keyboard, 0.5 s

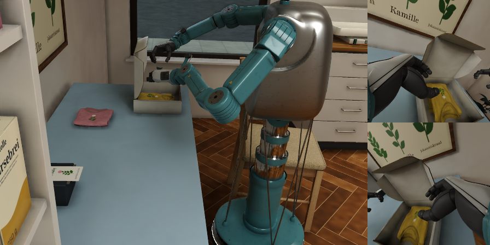R -88 533 1791, -1 47 -88, -100 0 1, 44, tips 15 18 124, 21 76 125, 4 76 125. L -75 534 1515, -8 47 88, 100 0 10, 44, tips 15 -18 124, 21 -76 125, 4 -76 125. Base. Camera 710, 2 44 90, 100 -5 0

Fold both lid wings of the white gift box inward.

R> d8 r9 w11 e8 z13 thumb 0 -3 0 index 0 3 0 middle 0 3 0 L> d7 r9 s14 q8 z13 thumb 0 3 0 index 0 -3 0 middle 0 -3 0
